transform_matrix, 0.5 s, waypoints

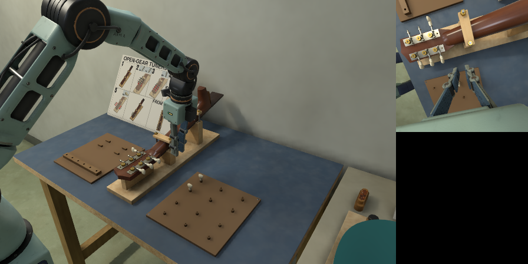R 581 33 123, -1 14 -99, 99 10 1, 18. Base. Camera -5 -602 672, 64 59 -50, 67 -74 -2
matrix: -0.102 0.995 -0.007 0.581 0.985 0.102 0.141 0.033 0.141 0.007 -0.990 0.123; gripper: 0.018
base: 0.000 0.000 0.000

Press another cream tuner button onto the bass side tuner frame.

matrix: -0.084 0.995 -0.057 0.611 0.799 0.101 0.592 -0.050 0.595 0.004 -0.804 0.067
